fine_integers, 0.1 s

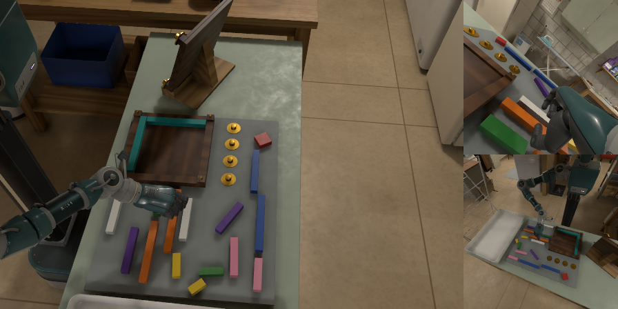R 507 -192 53, 25 0 -97, 96 10 25, 18, tips 17 24 107, 17 70 108, 6 44 74, -10 40 66, -22 39 60. Base. Camera 740 -774 1144, -6 59 -81, 99 10 -1
50658,-19210,5272,19697,21854,2597,1802,1667,2389,10693,1685,6990,10779,628,4392,7440,-985,4006,6606,-2165,3922,5959,0,0,0

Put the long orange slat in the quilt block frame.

50897,-20307,4432,20441,21014,3074,1806,1671,2382,10694,1661,6970,10769,629,4395,7452,-997,4017,6546,-2148,3937,5920,-19,-17,1
